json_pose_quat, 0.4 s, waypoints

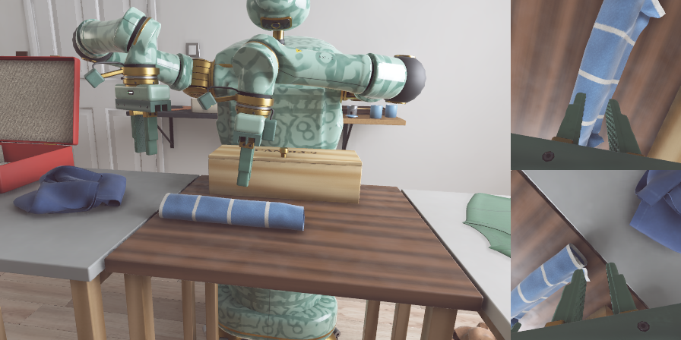R 562 -209 136, 0 0 -100, -45 -89 0, 26. L 572 -8 92, 0 -12 -99, -100 -9 1, 25. Base. Camera 1188 120 272, -95 -17 -26, -18 98 2
{"right": {"position": [0.562, -0.209, 0.136], "rotation": [0.002, -0.972, 0.234, 0.001], "gripper": 0.026}, "left": {"position": [0.572, -0.008, 0.092], "rotation": [0.045, 0.738, -0.672, 0.040], "gripper": 0.025}, "base": [0.000, 0.000, 0.000]}

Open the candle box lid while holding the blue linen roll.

{"right": {"position": [0.564, -0.213, 0.142], "rotation": [0.002, -0.966, 0.258, 0.002]}, "left": {"position": [0.575, -0.013, 0.093], "rotation": [0.047, 0.704, -0.707, 0.036]}}
